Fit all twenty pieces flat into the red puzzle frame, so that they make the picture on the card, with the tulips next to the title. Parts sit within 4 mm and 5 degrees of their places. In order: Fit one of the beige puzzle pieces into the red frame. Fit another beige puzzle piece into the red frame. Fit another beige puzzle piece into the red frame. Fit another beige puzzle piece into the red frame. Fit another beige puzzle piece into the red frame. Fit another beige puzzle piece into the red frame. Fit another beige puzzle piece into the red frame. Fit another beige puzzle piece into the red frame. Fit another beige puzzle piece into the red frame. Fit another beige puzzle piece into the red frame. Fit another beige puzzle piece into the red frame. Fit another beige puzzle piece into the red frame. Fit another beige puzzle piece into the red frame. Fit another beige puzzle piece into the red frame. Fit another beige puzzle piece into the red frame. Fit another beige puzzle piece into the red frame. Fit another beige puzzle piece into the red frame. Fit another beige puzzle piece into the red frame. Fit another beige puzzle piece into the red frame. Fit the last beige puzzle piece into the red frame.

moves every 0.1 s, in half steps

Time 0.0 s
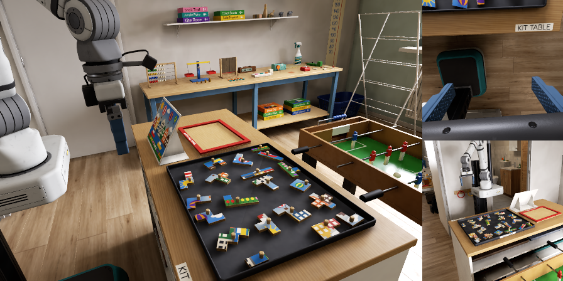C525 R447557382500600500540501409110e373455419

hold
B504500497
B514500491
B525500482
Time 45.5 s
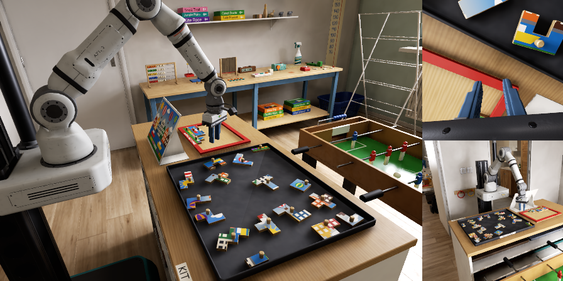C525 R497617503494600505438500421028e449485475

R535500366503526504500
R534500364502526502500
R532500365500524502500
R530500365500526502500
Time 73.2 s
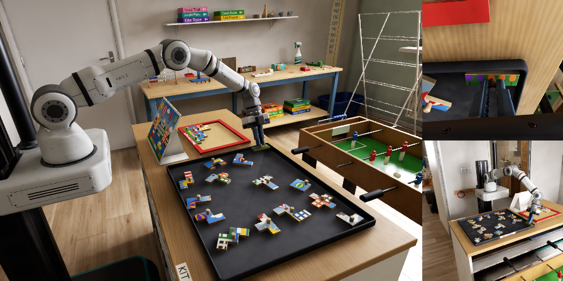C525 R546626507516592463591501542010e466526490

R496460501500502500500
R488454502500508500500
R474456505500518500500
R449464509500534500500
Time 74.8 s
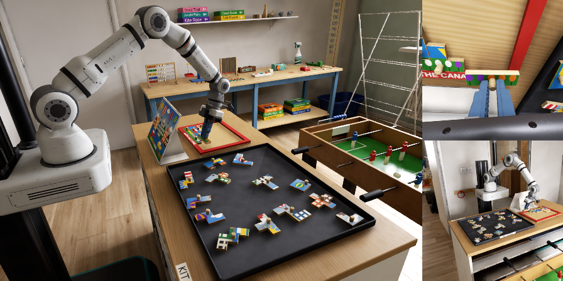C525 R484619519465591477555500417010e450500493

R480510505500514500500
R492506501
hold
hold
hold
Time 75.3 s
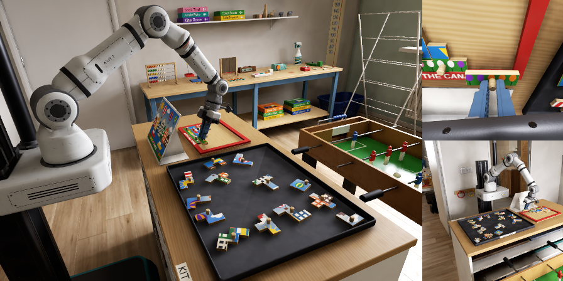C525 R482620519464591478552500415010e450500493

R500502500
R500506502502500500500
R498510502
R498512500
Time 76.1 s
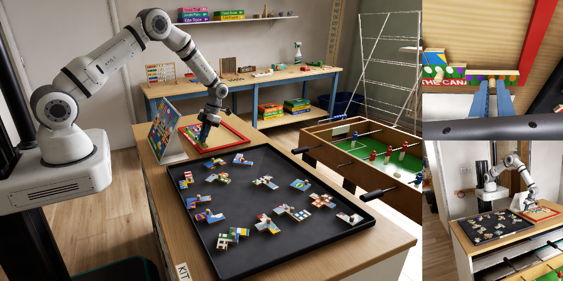C525 R482623519465591479552500415010e451502494

R500508500
R500508500
R500506500
R500506500
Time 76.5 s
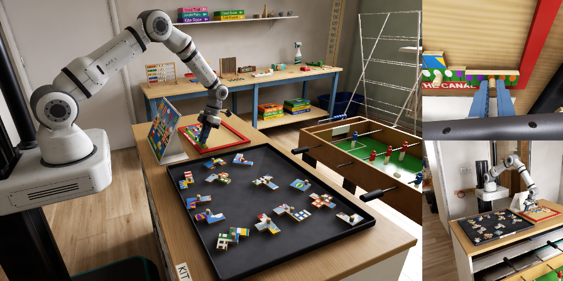C525 R482625519465591479552500415010e452503494

R500506500
R498506498
R498506498
R498506498
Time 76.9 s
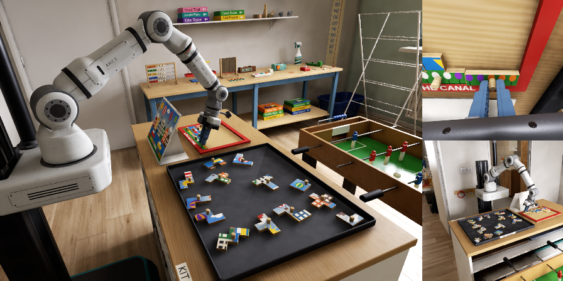C525 R482626519465591479552500415010e452504494

R500506500
hold
hold
R498500500500500500510
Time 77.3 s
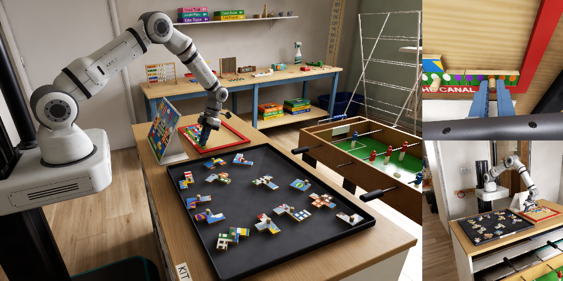C525 R482627519465591479552500415010e452504494

R498500500500500500509
hold
hold
hold
R500494500
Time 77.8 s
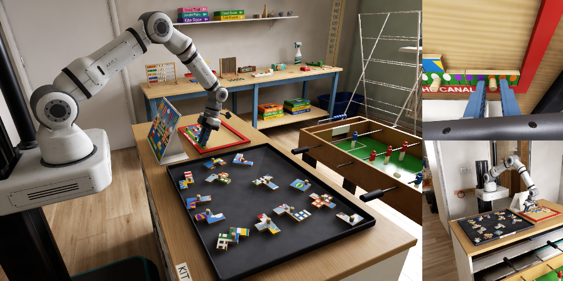C525 R482627519465591479552500415019e452504494

R500488500
R500478498
R501472496
R508468487
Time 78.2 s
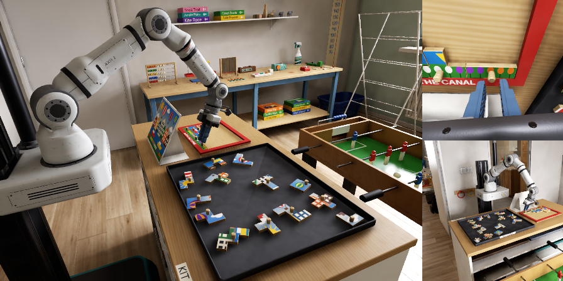C525 R482623519465591479552500415019e451502493

R515470474502498498509
R530474450503496496500
R542480426503492494500
R556488404505490491500
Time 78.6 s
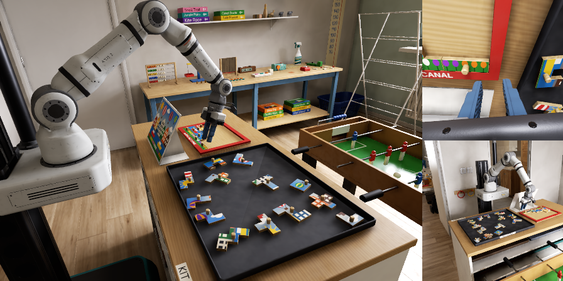C525 R489618507469593480555501417028e452496487

R564496391505490489500
R569500384507490489500
R569500382507488489500
R569500380507488489500
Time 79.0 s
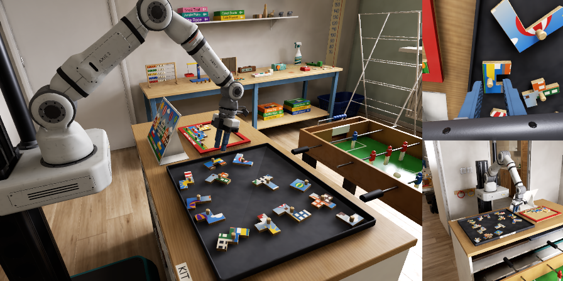C525 R503618484477596483561501421028e456493473

R569498380507488489500
R569498380507488491500
R571498382507488491500
R571500382509488489500
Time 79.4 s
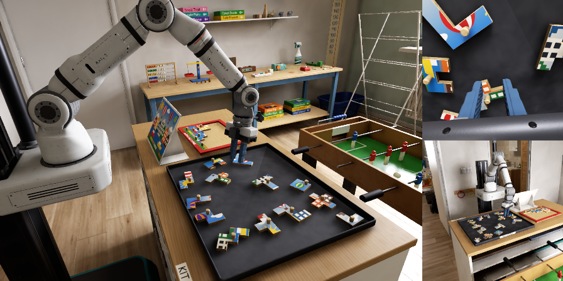C525 R515618463483598486567501426028e461494458

R569500382509488489500
R569500382507488491500
R569500382507488491500
R569502382509488491500
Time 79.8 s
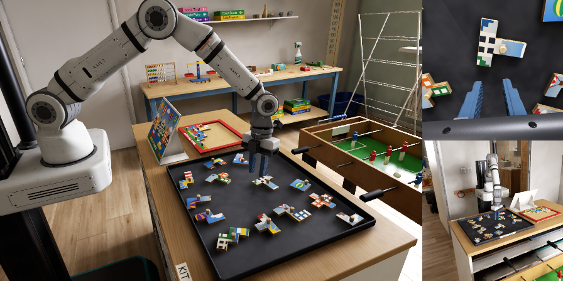C525 R530618440490599491573501432028e465498443

R569506380509488491500
R567510384509488491500
R564516391507490491500
R552516408507492493500
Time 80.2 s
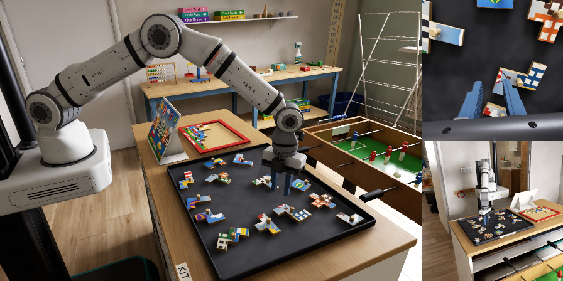C525 R545620414497600498579501438028e470507429

R539518430505494495500
R525514458503496496500
R513510478
R505504493500498498500
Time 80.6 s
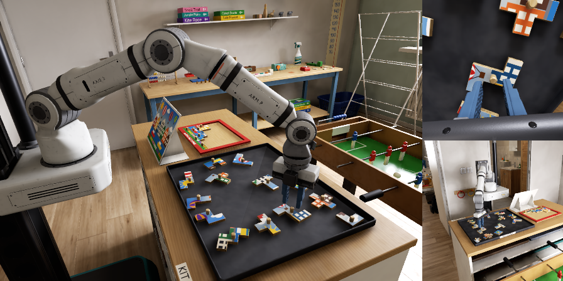C525 R550623406499600501580501441028e472515422

hold
hold
hold
hold
R500508500
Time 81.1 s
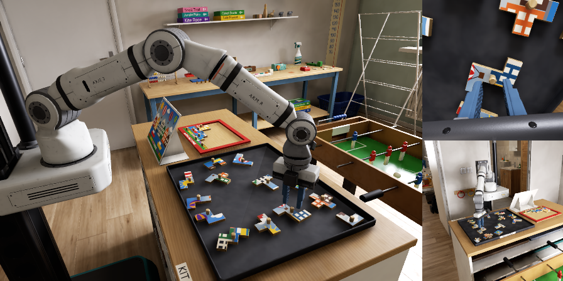C525 R550623406499600500581501441028e473515422

R502516500
R502522500
R500524500
R498520500
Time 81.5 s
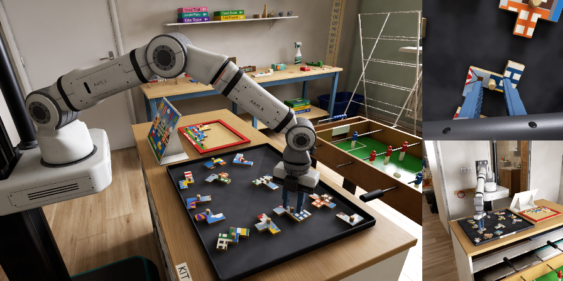C525 R550628406499600500581501441028e474518422

R500514500
hold
hold
hold
R498500500500500500472
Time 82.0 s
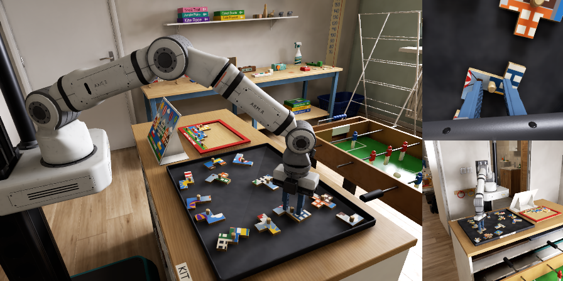C525 R550629406499600500581501441028e474519422

hold
hold
hold
hold
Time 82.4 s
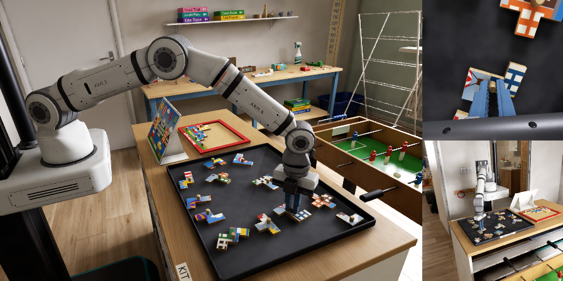C525 R550629406499600500581501441011e474519422

hold
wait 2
R500490500
R500482500
R500468500
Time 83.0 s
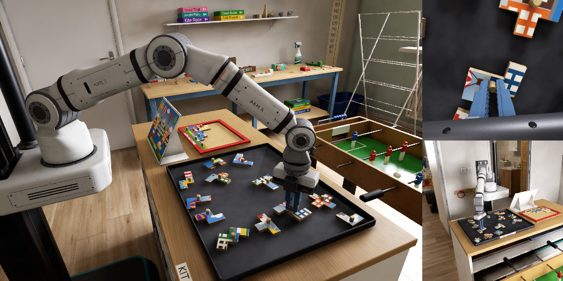C525 R550627406499600500581501441010e474518422

R499460504
R496454515500504500500
R488456530500510500500
R479462555500518500500
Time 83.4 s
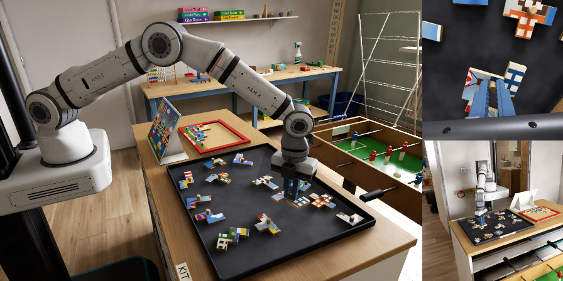C525 R549619409500600500579501439010e471511424

R470474581500524500500
R464486606500530500500
R459494618500536500500
R456498625500538500500
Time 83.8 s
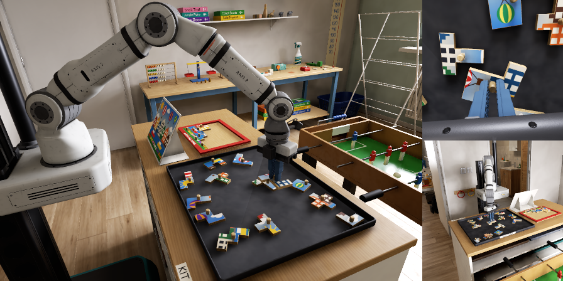C525 R541616431500600500562500422010e467501435

R455500627502538502500
R455500627502538502500
R454500625502540500500
R454500625500540500500
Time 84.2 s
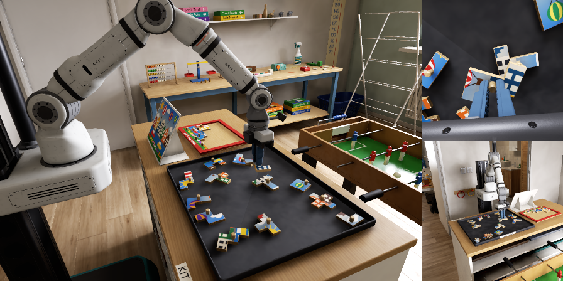C525 R531616457500600500538500408010e463495448

R455498627500538500500
R455500627500538500500
R455500627502538500500
R455500627502538500500
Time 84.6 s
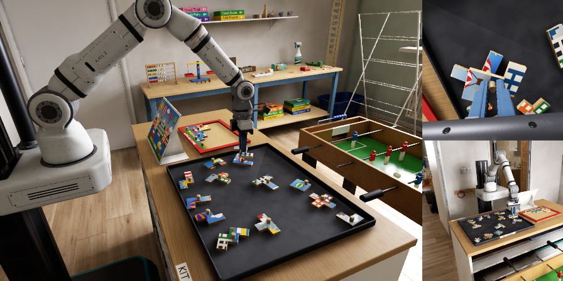C525 R522616482500600499513499401010e459491463

R454500625502538502500
R455498627500540502500
R455498627500540500500
R455500627502538500500
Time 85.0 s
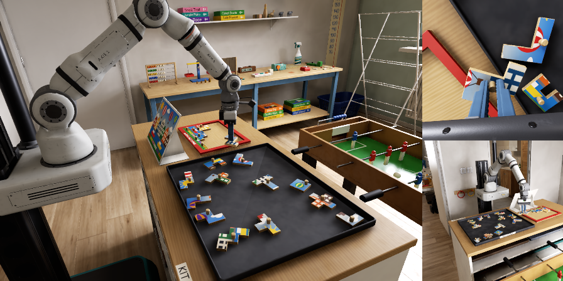C525 R512616508500600499485499401010e453492477

R454500625502538500500
R456500625502540500500
R455500627500540500500
R455502627500538500500
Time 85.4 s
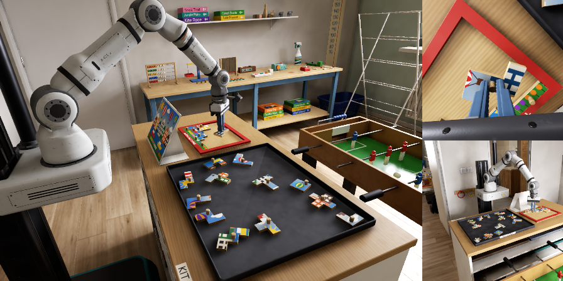C525 R503616533500600499459499409010e448495490

R454504625502538502500
R458508621502538500500
R459514614502536500500
R466516595502530500500
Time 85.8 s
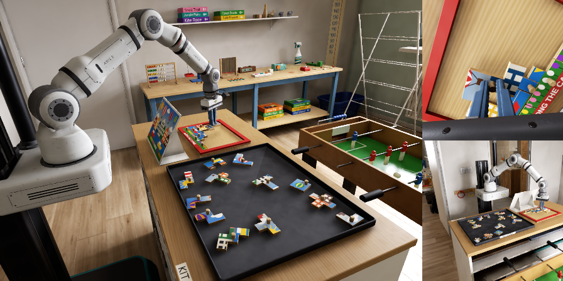C525 R494618557499600499437499422010e443502503

R473516572502522500500
R484512543500514500500
R491508521
R499502508
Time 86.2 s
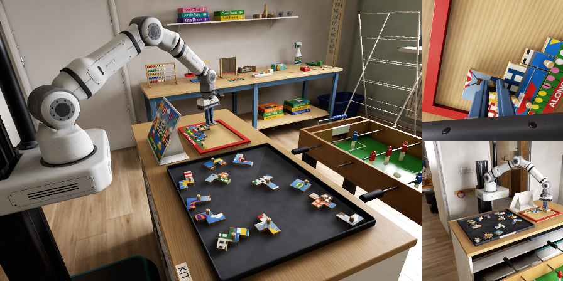C525 R491620565499600499431499428010e441507509

R500500502502500500500
hold
R500500498
hold
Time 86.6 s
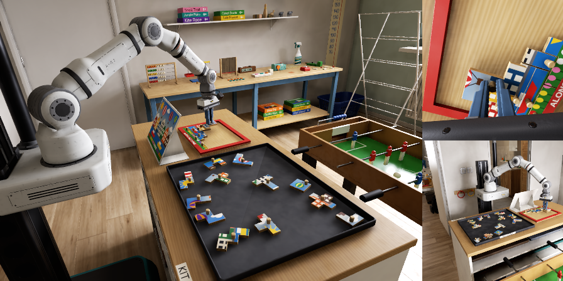C525 R491620565499600500431499428010e441507509

hold
R500500500
R500504500
R500508500500500502500
R498512500
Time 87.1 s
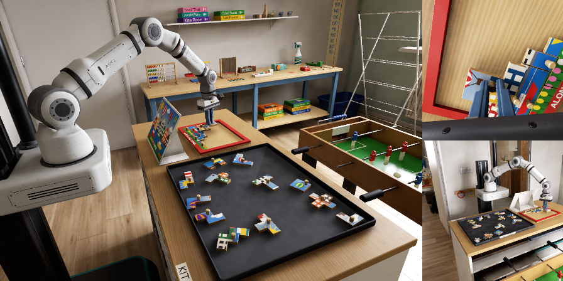C525 R491621565499600500431499428010e441508509

R500512500
R500512500
R500510500
R500510500
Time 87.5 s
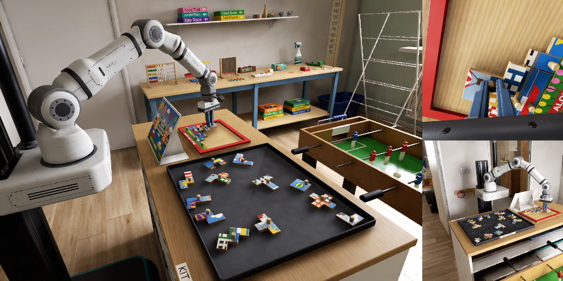C525 R491623565498600500431499428010e442509510

R498510500
R498510500
R500508500
R500506498
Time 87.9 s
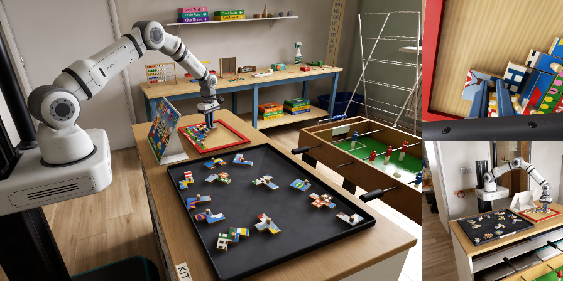C525 R491626566499600500431499428010e442511510

R500506498
R498506500
R498508502
R498508502
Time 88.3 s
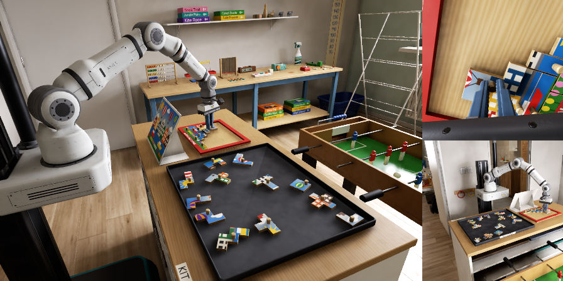C525 R491627566498600500431499428010e442512511

R498506500
R500502500
hold
hold
R500500500500500500510
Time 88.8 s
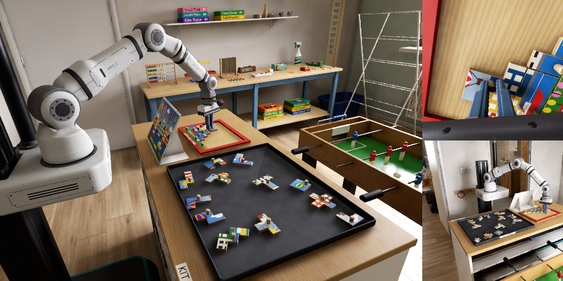C525 R491628566499600500431499428010e442512511

R500500500500500500509
hold
hold
R500496498
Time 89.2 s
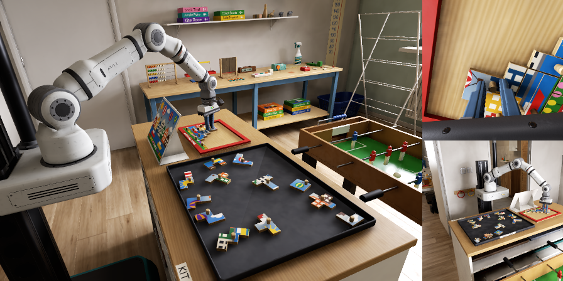C525 R491628566499600500431499428019e442512511

R500490498
R500480498
R500470500
R501464492
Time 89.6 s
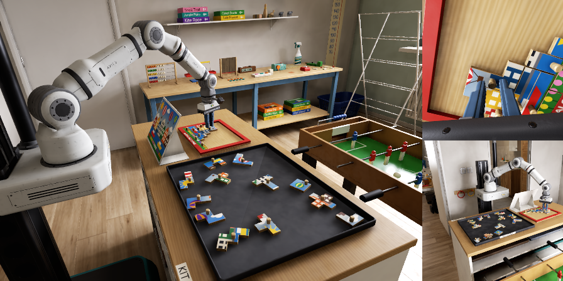C525 R491626565499600500431499428019e442510510

R503464477500502500500
R509468450500506500509
R518474421500508500500
R524484394500510500500
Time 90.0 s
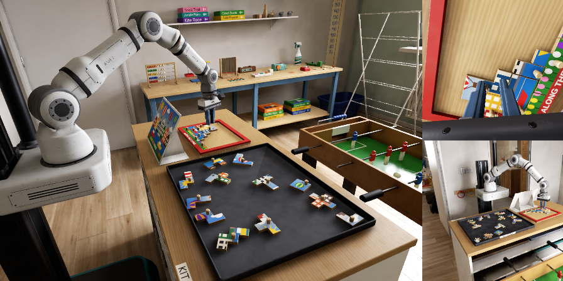C525 R492619559499600500429499430019e442502504

R527492373500512500500
R526498363498512500500
R525500357498512500500
R523500358500514500500
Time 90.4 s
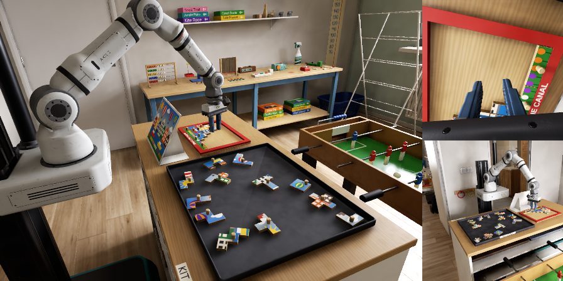C525 R498617534499600500424499436028e446493490

R523500356500514500500
R521500356498514500500
R519500356498514500500
R515500357498514500500
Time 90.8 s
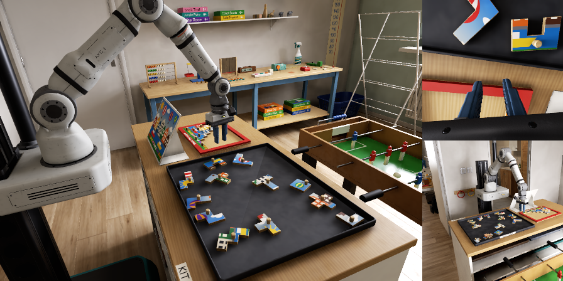C525 R503618501499600500417499445028e450487475

R515498357498512500500
R513498355498512500500
R511500355500514498500
R509500356500514498500
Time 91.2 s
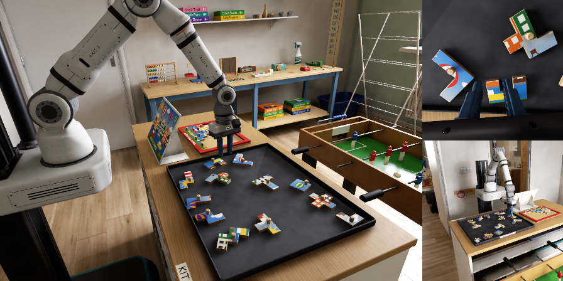C525 R506617472499600501412499453028e453484459

R507500356498514500500
R505500356498512500500
R503500356498512500500
R501498355498514500500
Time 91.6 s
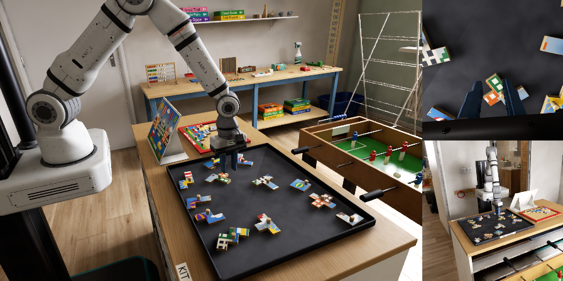C525 R507618443499600501408500461028e454483442

R501498355498514500500
R499502355498514500500
R497504355498514500500
R495508357498514500500
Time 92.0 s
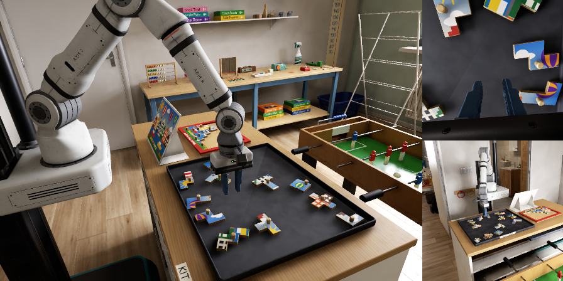C525 R508618413499600501405499470028e453484426

R492514362500512500500
R492518378500510500500
R493518402498508500500
R495516434498506500500
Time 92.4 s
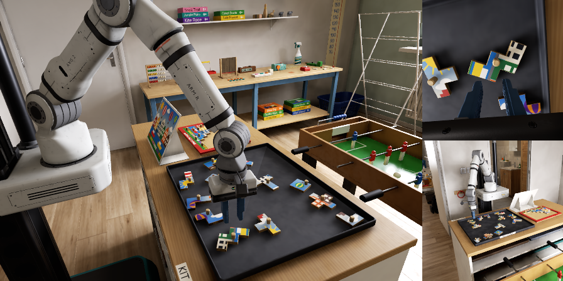C525 R506621389499600501403499477028e453489411

R497512464498504500500
R500506484
R499502496
hold
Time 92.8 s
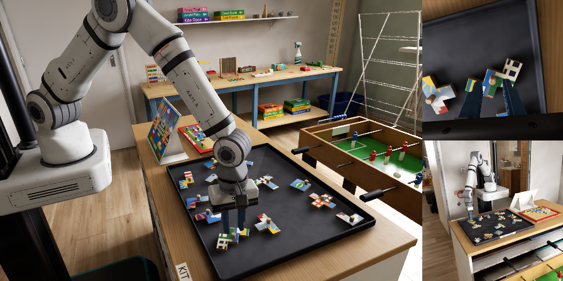C525 R506623384499600500402499479028e454491408

hold
R500508500
R500516502
R498524502
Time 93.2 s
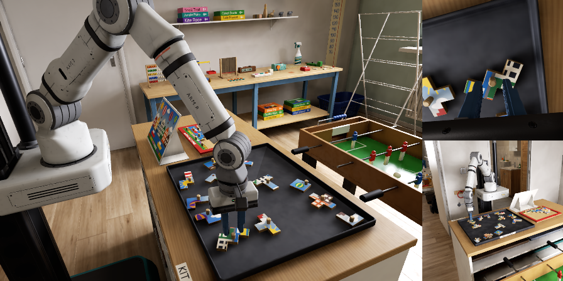C525 R506625384499600500402499479028e454492408

R498524500
R500520500
R500514500
R500508500
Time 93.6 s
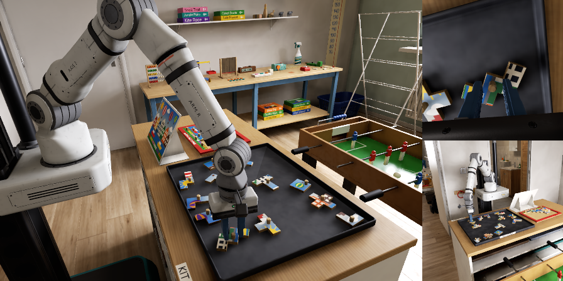C525 R506629384499600500402499479028e456495407

hold
hold
R500498500500500498472
hold
hold
